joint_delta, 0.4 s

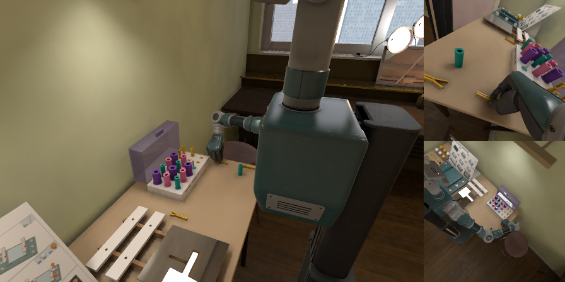R joints 14 54 -4 58 87 -101 -102, 371 -471 15, -19 2 -98, 11 99 0, 0, tips 15 36 125, 16 54 126, 6 43 72, -10 40 65, -21 39 59. Torso joints 756. Base. Camera 66 455 687, 31 -81 -49, -94 -35 -1

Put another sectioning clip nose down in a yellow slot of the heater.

R426523567591536531508500t501511497i501494497m500500496r500500496l501501496 B500500500
